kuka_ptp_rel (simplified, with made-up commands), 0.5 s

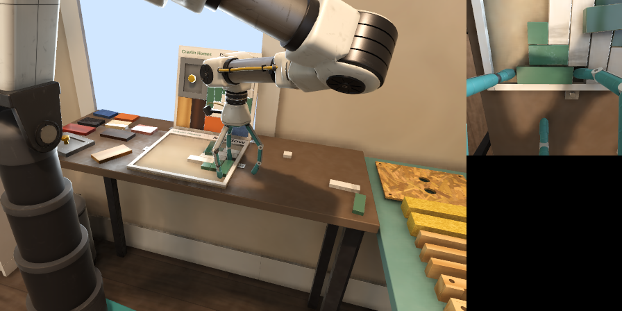R joints 45 63 -80 125 54 -79 89, 407 -278 19, 1 -3 -100, 90 -43 2, 102, tips 0 -57 200, 50 29 200, -49 28 200. Torso joints 460. Base. Camera -345 -524 477, 84 28 -47, 34 -94 5

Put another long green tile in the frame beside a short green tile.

PTP_REL {A1 -2.43, A2 2.56, A3 0.05, A4 3.11, A5 -8.29, A6 4.18, A7 2.97}
GRIP(102.0)
